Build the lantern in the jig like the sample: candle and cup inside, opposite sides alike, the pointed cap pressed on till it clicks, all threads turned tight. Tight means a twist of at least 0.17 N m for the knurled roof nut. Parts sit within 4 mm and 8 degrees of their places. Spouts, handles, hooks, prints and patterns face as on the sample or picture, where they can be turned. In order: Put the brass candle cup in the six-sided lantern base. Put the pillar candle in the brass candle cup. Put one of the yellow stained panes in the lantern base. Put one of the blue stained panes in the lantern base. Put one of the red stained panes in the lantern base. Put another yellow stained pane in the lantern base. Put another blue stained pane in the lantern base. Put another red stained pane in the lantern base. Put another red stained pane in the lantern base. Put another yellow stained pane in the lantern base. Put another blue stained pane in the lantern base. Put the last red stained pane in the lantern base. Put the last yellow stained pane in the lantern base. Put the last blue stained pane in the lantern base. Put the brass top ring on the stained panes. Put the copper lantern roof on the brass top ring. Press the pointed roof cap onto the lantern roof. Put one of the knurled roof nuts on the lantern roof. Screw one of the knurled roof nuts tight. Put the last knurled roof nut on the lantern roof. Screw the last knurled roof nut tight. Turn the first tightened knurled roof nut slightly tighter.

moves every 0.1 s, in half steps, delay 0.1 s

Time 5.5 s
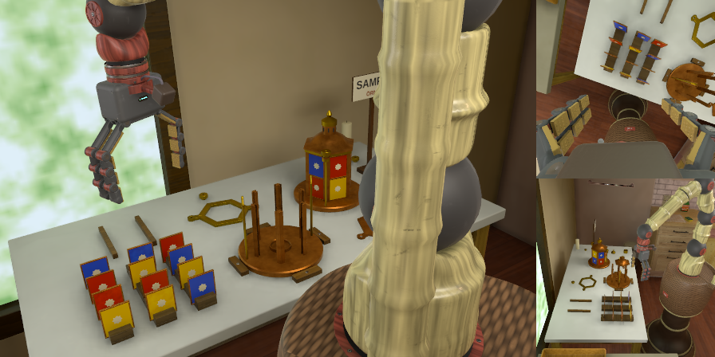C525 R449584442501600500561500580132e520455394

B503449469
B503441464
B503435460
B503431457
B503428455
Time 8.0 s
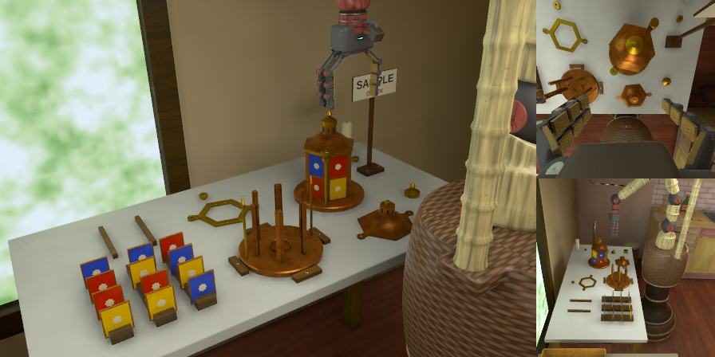C525 R552586536500600499583501556125e592454463

R599556496500486500460
R599566496502482499460
R596568495502478499460
R595570497502476499460
R594572495502476499464
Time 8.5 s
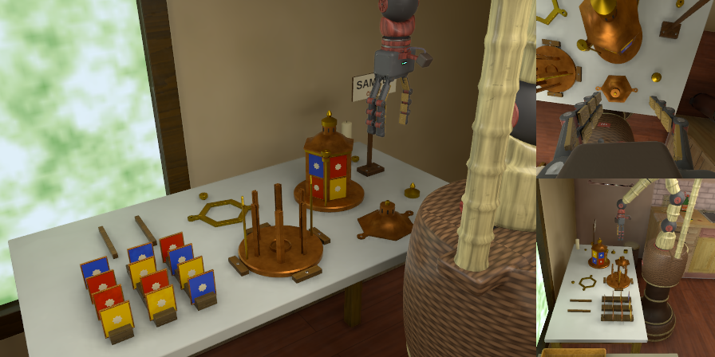C525 R573602535499600499573502569085e596456468

R592574496500476497500
R591576495500474497500
R588578497503476498500
R586580495503478498500
R584582495502482499500
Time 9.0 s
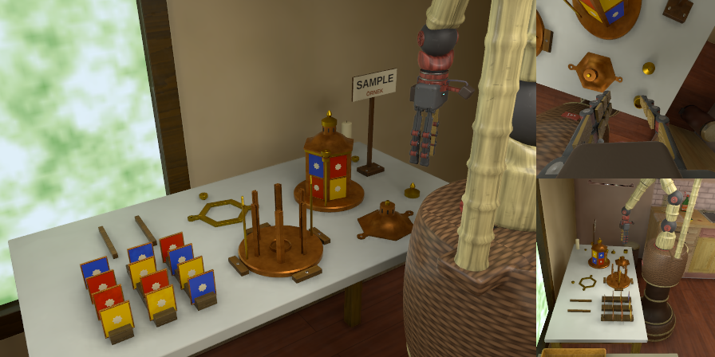C525 R596622535499600500557501582059e601463481

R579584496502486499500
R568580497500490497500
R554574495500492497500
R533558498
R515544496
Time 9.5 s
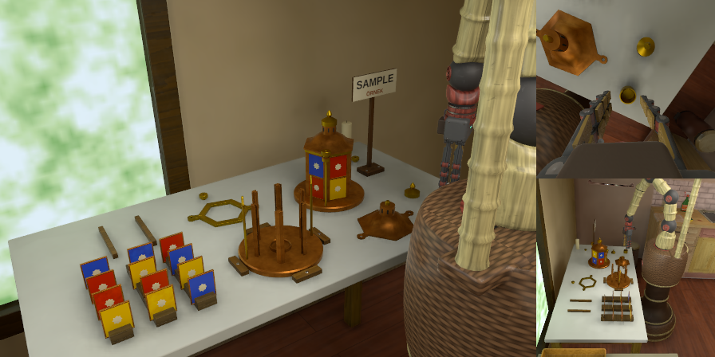C525 R611641534499600499550502587059e609474498

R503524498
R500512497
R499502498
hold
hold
